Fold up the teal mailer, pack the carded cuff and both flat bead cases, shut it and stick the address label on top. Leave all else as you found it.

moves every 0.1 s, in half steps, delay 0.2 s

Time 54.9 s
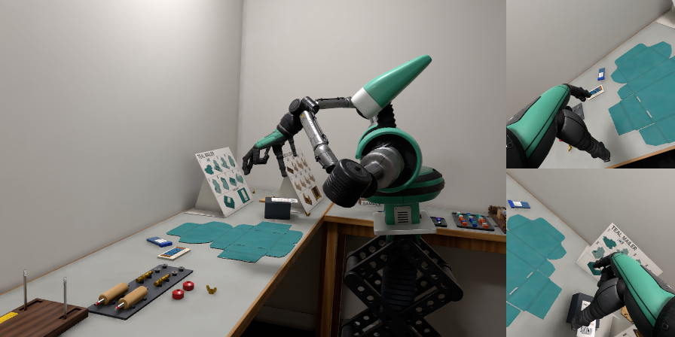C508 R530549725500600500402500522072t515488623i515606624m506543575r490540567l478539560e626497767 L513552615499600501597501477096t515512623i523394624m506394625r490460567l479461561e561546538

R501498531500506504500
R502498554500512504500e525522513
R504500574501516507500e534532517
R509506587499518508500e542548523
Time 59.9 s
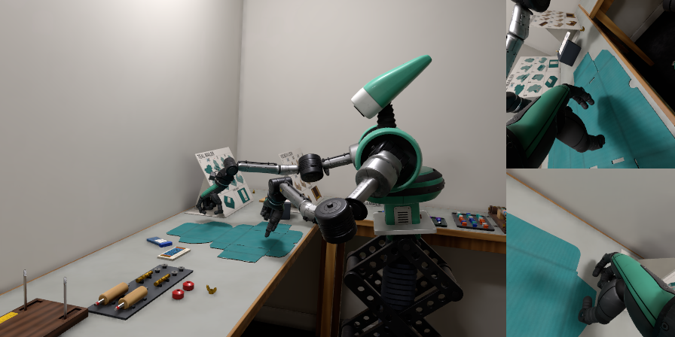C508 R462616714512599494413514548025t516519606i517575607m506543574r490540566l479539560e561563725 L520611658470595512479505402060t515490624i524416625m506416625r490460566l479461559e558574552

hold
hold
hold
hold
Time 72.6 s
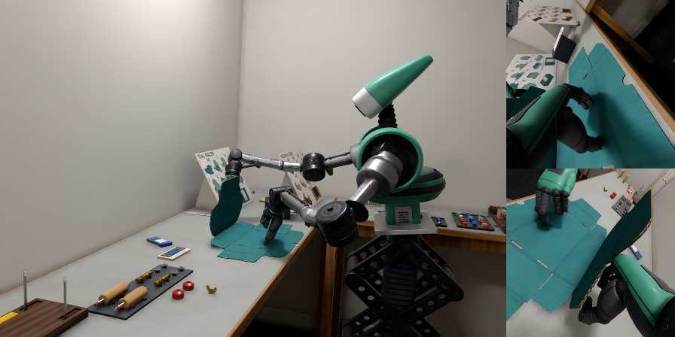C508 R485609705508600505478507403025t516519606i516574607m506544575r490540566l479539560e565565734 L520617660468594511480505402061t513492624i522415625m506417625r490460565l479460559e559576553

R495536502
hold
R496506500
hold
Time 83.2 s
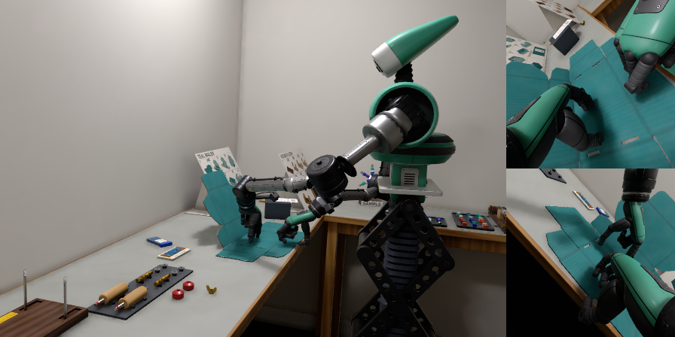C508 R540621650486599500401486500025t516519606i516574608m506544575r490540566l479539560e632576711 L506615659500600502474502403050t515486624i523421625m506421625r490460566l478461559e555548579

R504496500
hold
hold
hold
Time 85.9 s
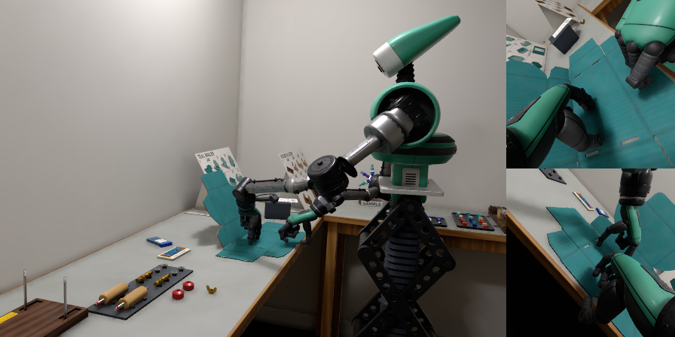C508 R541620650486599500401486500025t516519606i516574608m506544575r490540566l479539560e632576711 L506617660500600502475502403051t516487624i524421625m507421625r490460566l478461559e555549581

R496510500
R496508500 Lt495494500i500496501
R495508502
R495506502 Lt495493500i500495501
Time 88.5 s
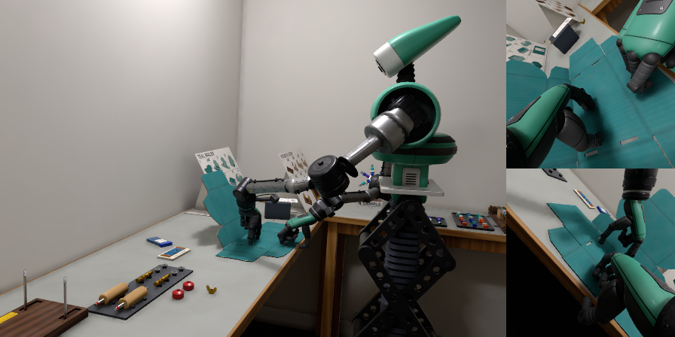C508 R540624650485599500401485500026t517517607i517572607m506544575r490540566l479539560e631576711 L506617659500600502475502403051t515486624i523421625m506420625r490460566l478461559e555549581

Rt499504498i499504502
R479510508t499505498i499505503 Lm500500501
hold
R482510507t499506497i499506503
R484510506t499507497 L501536498t496494500
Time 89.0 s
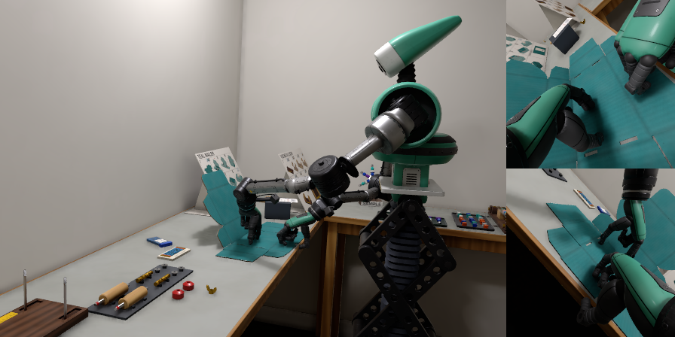C508 R539623650486599500401486499028t518516608i517572607m506544575r490540566l479539560e631576711 L506617659499600503475502403049t513485624i523421626m506420625r490460566l478461559e555549581

Rt498508497i499506503 L501538498t498496500i501494500
R484510506t498508496i499506502 Lt500497500
R484510506i499506503 Lt500498500
Rt498508496 Lt501499501i502494501m501499501
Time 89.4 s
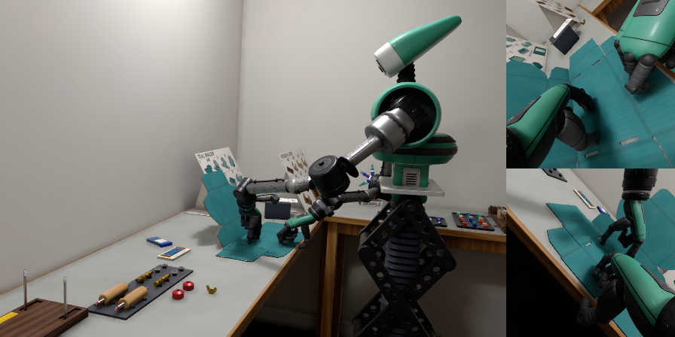C508 R540623650485599500401485499027t518517608i517574607m506544575r490540566l479539560e632576711 L506617659499600503475502403046t511482624i523421625m506421625r490460566l478461559e555549581

Rt498507495 Lt502499501
Rt498507495 Lt502500501
Ri499505503 Lt503501501i501493500
Rt498507495i498505503
R480504506 Lt504502501m499498500
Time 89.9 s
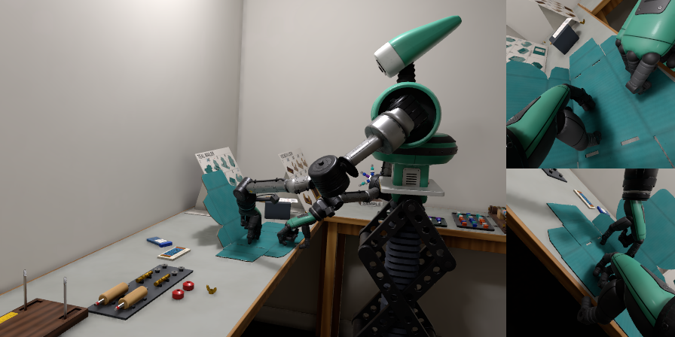C508 R540624650485599499401485499026t518518607i517575607m506544575r490540566l479539560e632576711 L506617660499600503475502403046t512483624i524422625m507421626r490460566l478461559e555549581

R477496507 Li500494500
R474486508t499507494i499504503 Lt505503501
R470476508 Lt506503501
R467470509t498507493i499501501 Lt506504501m500498501
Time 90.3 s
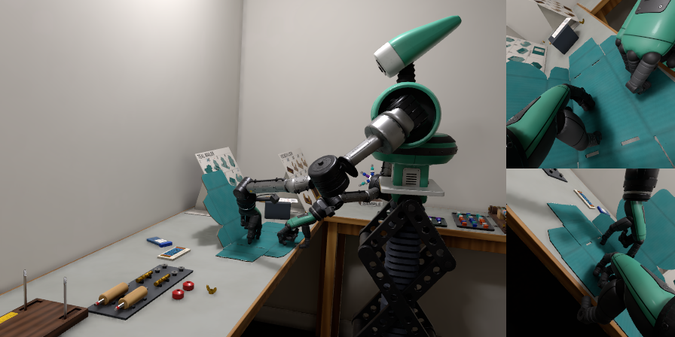C508 R540623651486599500401486499027t519519607i516577609m506544575r490540566l479539560e632576711 L506617660499600502474502403047t512483624i524420625m506421625r490460566l478461559e555549581

R465464510i501497499 Lt507505501i500495501
R478478505t499498501i501496498 Li499495501
R483480503t500493504i501496498 Lt506505501i499496501
R482480505t499494504 Lt506505501
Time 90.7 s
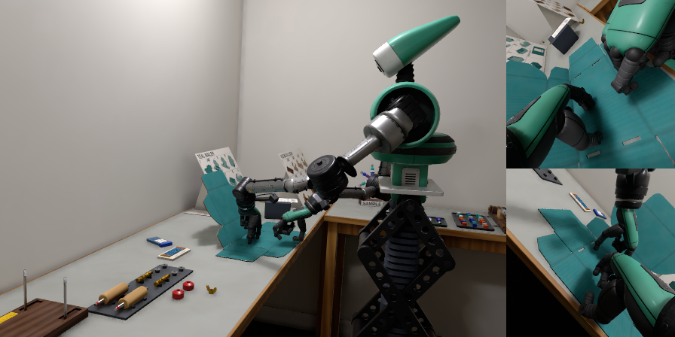C508 R535617652486599500401486500019t518526602i516576609m506544575r490540566l479539560e629576711 L505617660499600502474502403048t514484624i525420625m506421625r490460566l478461559e555549581

R480480506 Li498496500m500497500
R477484507t499499501 Lt506506501i498496500
R477486507 Lt507506501
R480490506 Li498498500
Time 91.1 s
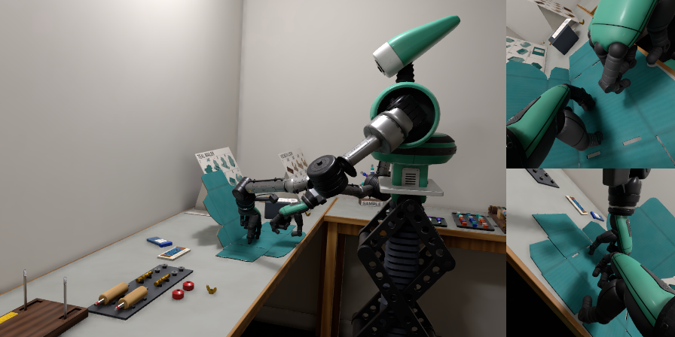C508 R532613653486599500401486500024t517520606i517574608m506544575r490540566l479539560e626576711 L505617660499600502474502403050t514484624i524419625m506420625r490460566l478461559e555549581

hold
Lt507506501m500500501
Li499500501
hold
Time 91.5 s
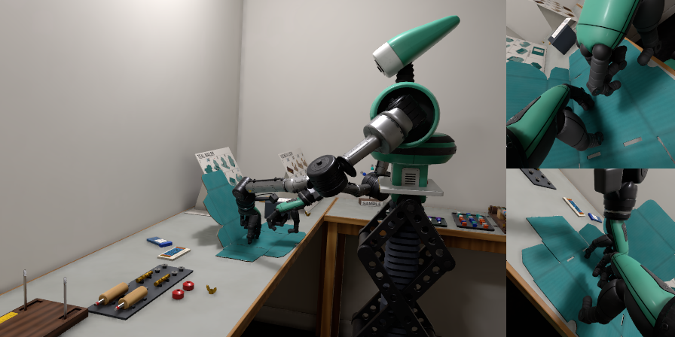C508 R530611654486599500401486500025t516520606i517574608m506544575r490540566l479539560e625576711 L505617661499600502474501403051t514485624i523418625m506420625r490460566l478461559e555549582

R496502500
Lt508505500i499500500
R494504499 L505538489i500501500m499500500
R492504499
hold
R494502499 Lt508504501i500501500
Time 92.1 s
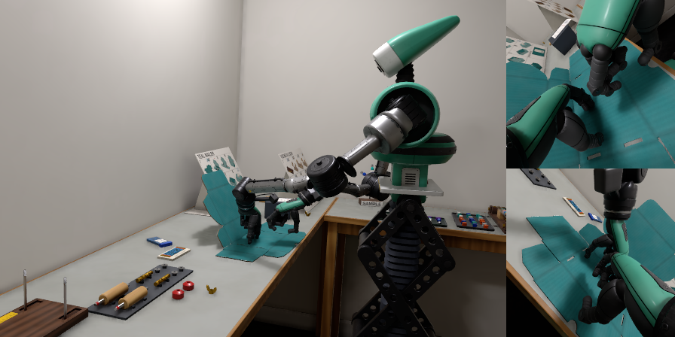C508 R530612654486599500401486500025t516520606i517574608m506544575r490540566l479539560e625576711 L505617661499600503474502404051t514487624i523419626m506420625r490460566l478461559e555549582

hold
hold
R507506503 Li500502500m501500500
R519512506 Lt508503501
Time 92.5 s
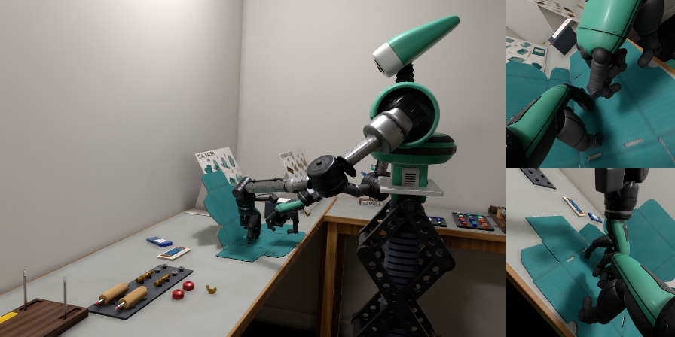C508 R530612654486599500401486500025t516520606i517574608m506544575r490540566l479539560e624576711 L505617661499600502474502403052t515487624i524419625m506421625r490460566l478461559e555549582

R531520509501502498500
R535522509
R533520510 Li499503500
R523516508
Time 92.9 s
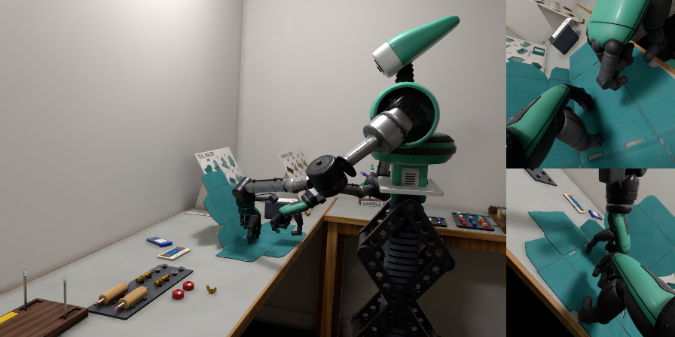C508 R536615656486599500401486500025t516520606i517574608m506544575r490540566l479539560e630576713 L505617661499600502474502403051t515487624i524419625m506421625r490460566l478461559e555549582

R509510504
Lt507502501
Li499504500
hold
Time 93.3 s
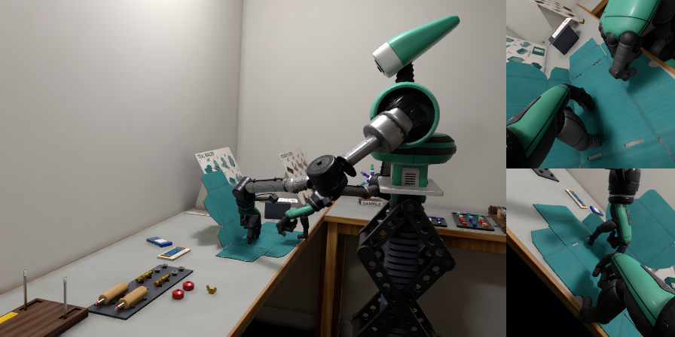C508 R539617657486599500401486500025t516520606i517574608m506544575r490540566l479539560e633576715 L505617661499600502474501403051t515487625i524420625m507421625r490460566l478461559e555549582

R496502498
R498512499
R501522498e500498504 Lt507501500
R501526498
R498524499 Li499505500
Lm499499500
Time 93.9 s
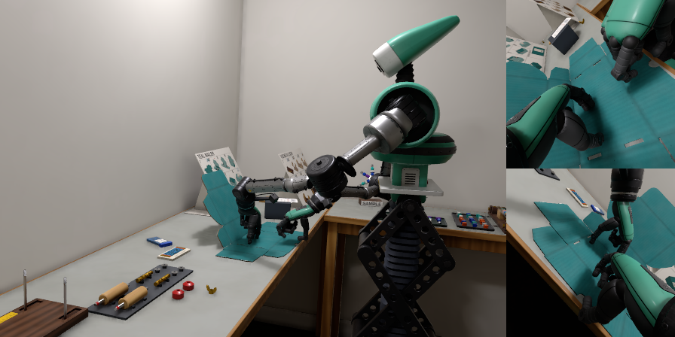C508 R540619657486599500401486500025t516520606i517574608m506544575r490540566l479539560e633576715 L505617661499600502474502403051t515487624i524420625m507421625r490460566l478461559e555549582

R499506497
R498502499 Lt507500501
Li499506500
hold
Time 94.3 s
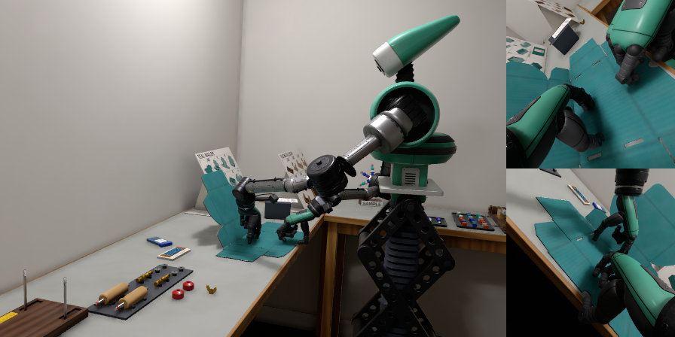C508 R540622657486599500401486500025t516520606i517574608m506544575r490540566l479539560e634576715 L505617661499600502474502403052t515487624i524420625m506420625r490460566l478461559e555549582

R496506498 Lm501500500
R496510498 Lt508499501
R496510498
R497510501
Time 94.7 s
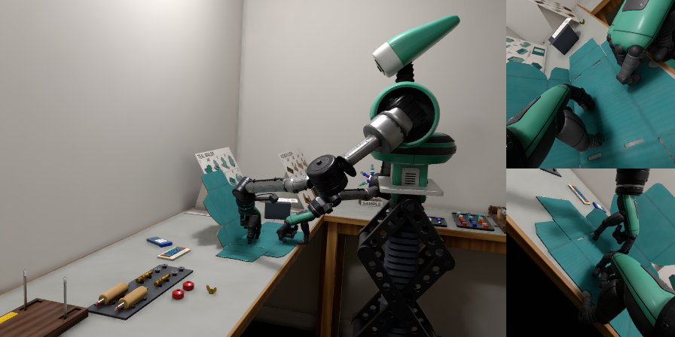C508 R540623657486599500401486501025t516520606i517574608m506544575r490540566l479539560e634576715 L505617661499600502474502403052t515487624i524420625m506420625r490460566l478461559e555549582

Li499507500
Rt501499501
R496508500 Lt508498500
hold
Rt501498501
Li499507499
hold
R490508502t501499501 Lt508497500
R484508506
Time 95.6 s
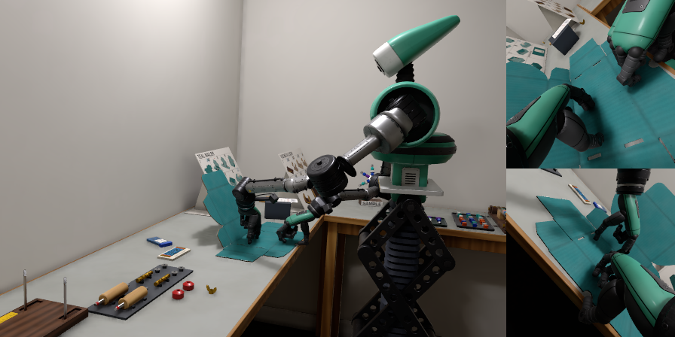C508 R540623656487599500401487500025t516519606i517574608m506544575r490540566l479539560e633576715 L505617661499600502474502403051t515487624i523421625m507420625r490460566l478461559e555549582

R479510508t501499501 Lt508497501
R482510507 Lm500501500
L506538487t508497501i500506500
R489510506t500500501
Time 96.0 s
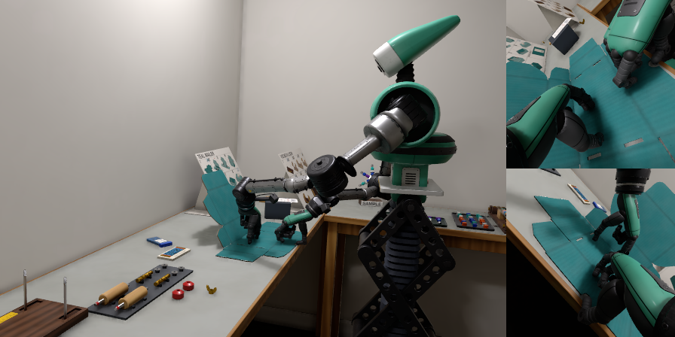C508 R538623657487599500401487500026t517518606i517574608m506544575r490540566l479539560e632576714 L505617661499600502474501403050t515486624i523422625m507420625r490460566l478461559e555549582

R486510507
R486510507 Li500504500
R489510506t500501501 Li500503500
Rt499501501
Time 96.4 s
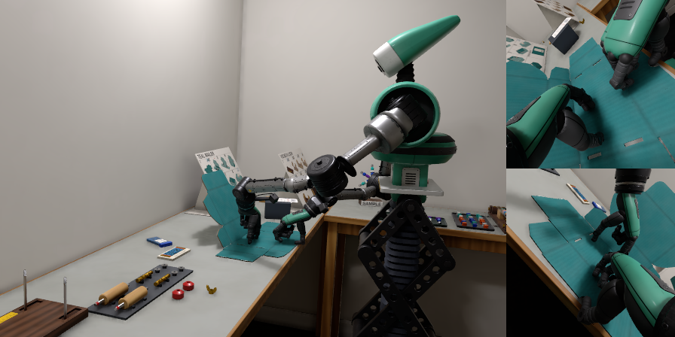C508 R537622658487599500401487500026t518518607i517574608m506544575r490540566l479539560e631576714 L505617661499600502474501403049t515486625i523423625m507421625r490460566l478461559e555549582

R489510506
Rt499502500 Li501502500
Rt499503500
R489510506
Rt498504500 L508540488
Li500501500
Rt497505500 Lt507498500i500501501
Rt498505499
Rt498506499 Li501501501
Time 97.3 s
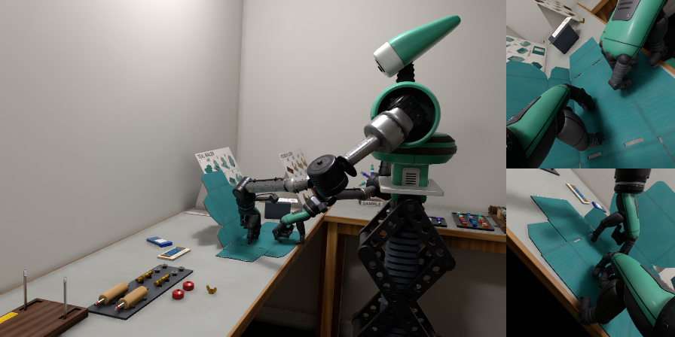C508 R536622658487599500401487500027t518517607i517574608m506544575r490540566l479539560e631576714 L505617661498600502474501403049t515485625i524422625m507421625r490460566l478461559e555549582

R486500507
R483490508 Li501500500
R479482508t499507498
R476476509
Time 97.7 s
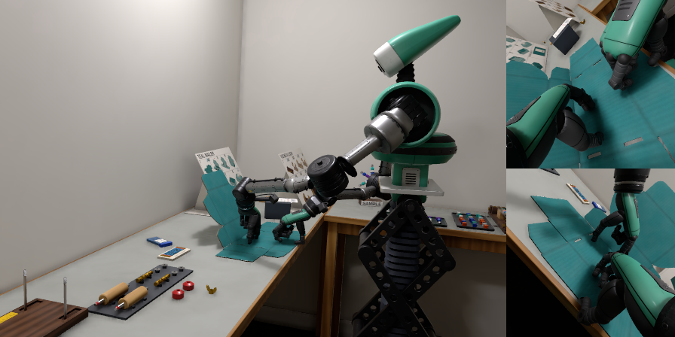C508 R536622658487599500401487500027t518517607i517574608m506544575r490540566l479539560e630576714 L505617660499600503474502403049t515485624i524422626m507421625r490460566l478461559e555549582

R474472510t498509496
R471472511t497510496
R466474511t497511495 Li501500500
R463476514t497511494 Lt507500501
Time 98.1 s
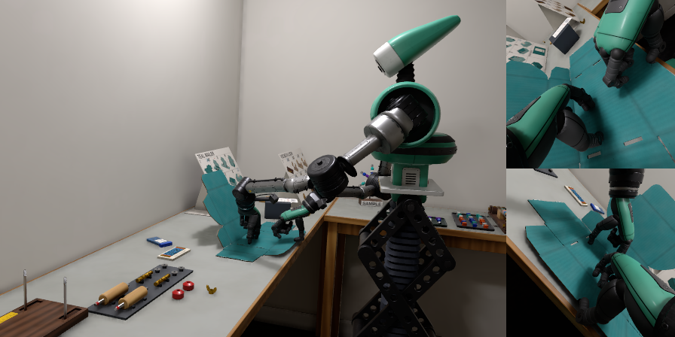C508 R535618658487599500401487500029t520515609i517574608m506544575r490540566l479539560e629576715 L505617660499600502475502403049t515485624i523421625m507421625r490460566l478461559e555549582

R465478510e474496508 Li501499501
R477486507t499497501e476496514
Rt499494503e484496511 L509540489i500498501
R493498501t499494503
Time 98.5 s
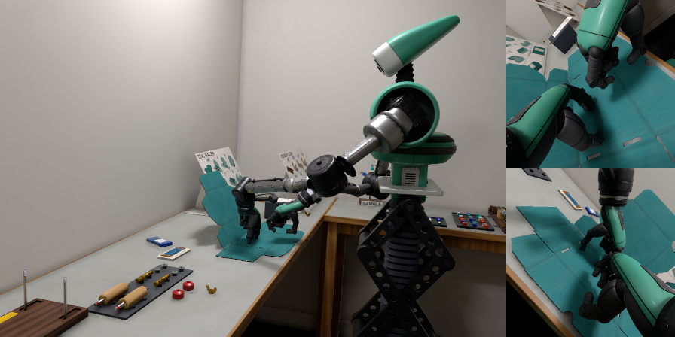C508 R529613660486599500401486500018t517526603i517574608m506544575r490540566l479539560e625575716 L505617661499600502474502403049t516485624i524422625m507421625r490460566l478461559e555549582

R496500500 L509538489
hold
Li500497500
Lt506500500
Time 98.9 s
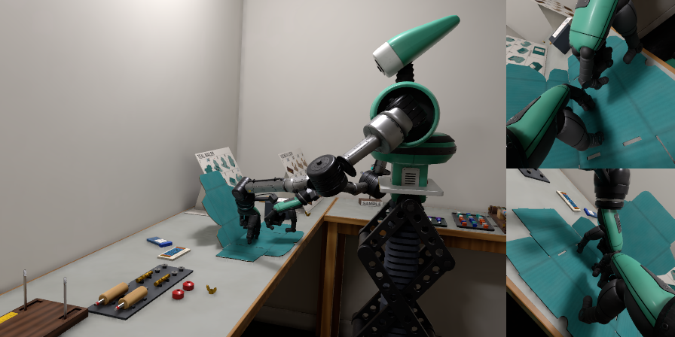C508 R529612661486599500401486500025t516519606i517574608m506544575r490540566l479539560e624575717 L505617660499600502474502403048t516485624i524422625m507421625r490460566l478461559e555549582

hold
R498502499 Lt506501501
Li501497501
Lt505501501
Lt505502501
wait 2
R508506488
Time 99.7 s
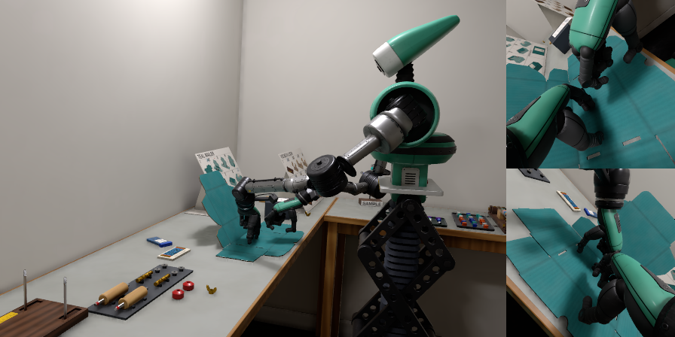C508 R529612661486599500401486500025t516519606i517574608m506544575r490540566l479539560e624575717 L505617660499600502474502403048t515485624i524421625m507421625r490460566l478461559e555549581

R519512473500498500500 Lt505503501
R529518456 Li501496501
R534520449500496500500
R531518455
R522514466
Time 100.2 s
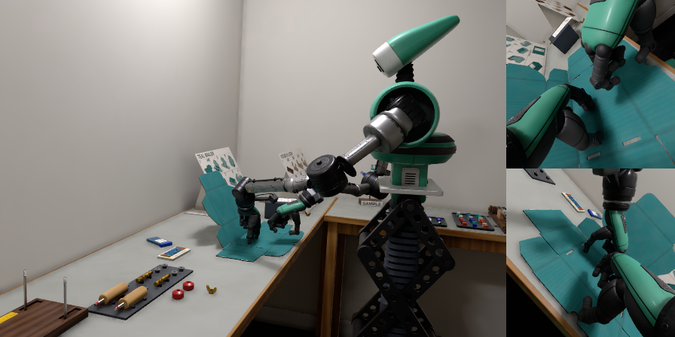C508 R533615655486599500401486499025t516519606i517574608m506544575r490540566l479539560e627576713 L505617660499600502474502403048t515485625i524422625m507421625r490460566l478461559e555549581

R510510483 Lt504504500
Li500495500
hold
hold
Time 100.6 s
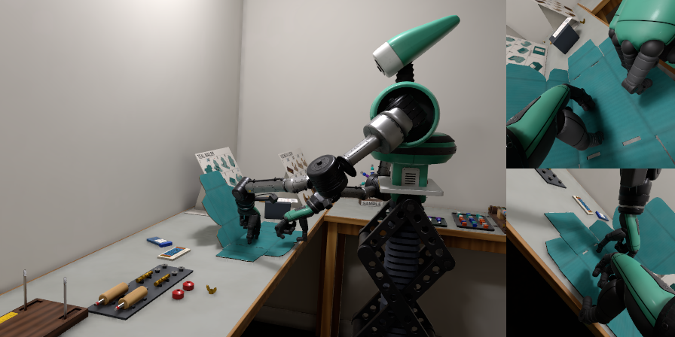C508 R538617649486599500401486498025t516519606i517574608m506544575r490540566l479539560e629576711 L505617660499600502475502403048t515485624i524422626m507421625r490460566l478461559e555549581

R496510500 Lt505504501
R496518500 Li501494501
R496522498
R498520499
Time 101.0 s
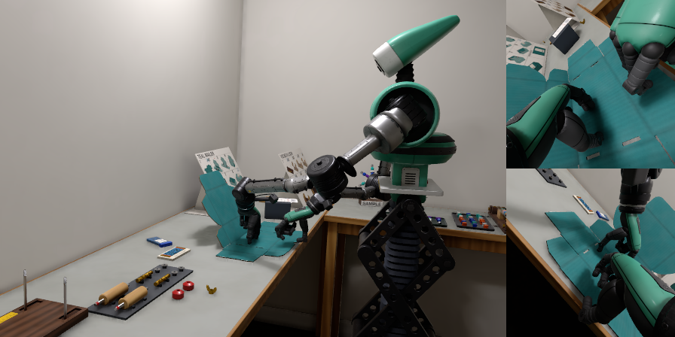C508 R538619649486599500401486498025t516519606i517574608m506544575r490540566l479539560e629576710 L505617660499600502474502403049t515485624i523421625m507421625r490460566l478461559e555549581

R497514501 Lt505505501
hold
hold
Li502494500
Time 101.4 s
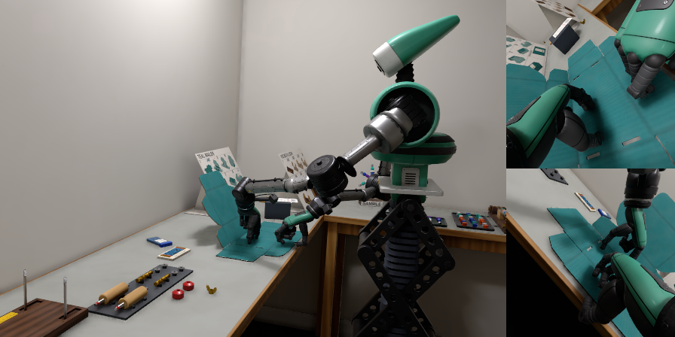C508 R538622649486599500401486498025t516519606i517574608m506544575r490540566l479539560e629576710 L505617660499600502474502403049t515485624i523422625m507421625r490460566l478461559e555549581

hold
R496506500 Li502493500
R496510498
R496510498 Li501493501
R498508499
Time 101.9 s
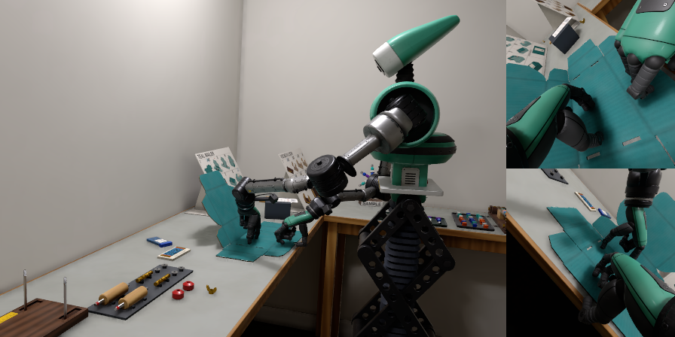C508 R538622649486599500401486498025t516519606i517574608m506544575r490540566l479539560e629576710 L505617660499600502475502403049t515485624i524421625m507421625r490460566l478461559e555549581

R497510501t501500500
hold
hold
Lt505506501
R490508502t502499501
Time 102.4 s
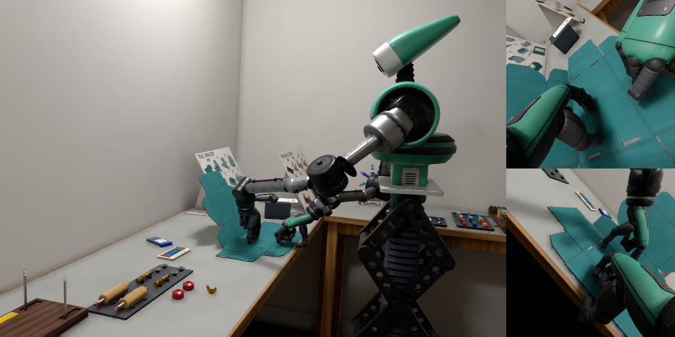C508 R538623648486599500401486498024t516520606i517574608m506544575r490540566l479539560e629576710 L505617660499600502475502403049t515485624i524421625m507421625r490460566l478461559e555549581

R485508504
R482508507
R486508507500500500500
R489508506
R489510504
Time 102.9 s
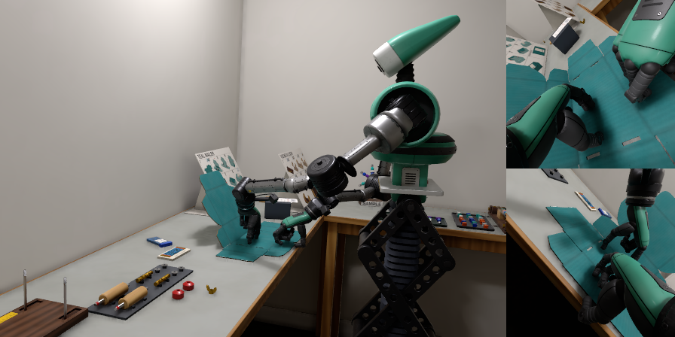C508 R536623649486599500401486498025t517519606i517574608m506544575r490540566l479539560e627576710 L505617660499600502474502403049t515485624i524421625m507421625r490460566l478461559e555549581

R489510504 Lt505507501
hold
R491510505
R489510504t499501501 Li502493501
